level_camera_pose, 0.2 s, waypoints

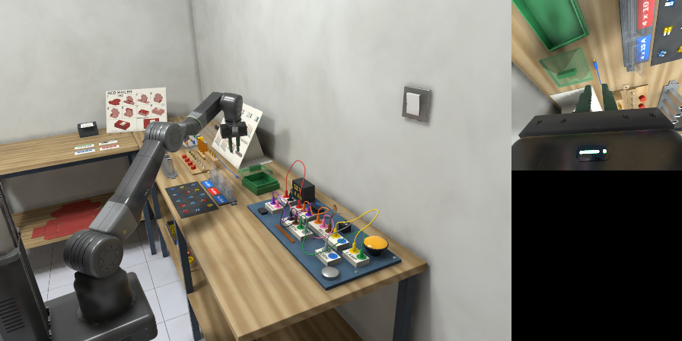R -127 535 1565, -5 97 25, -97 0 -23, 20. Base. Camera 1483, -2 38 92, 100 6 0
R468634641495597525403500477020 B500500500

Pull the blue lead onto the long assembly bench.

R464640652494594532402500479020
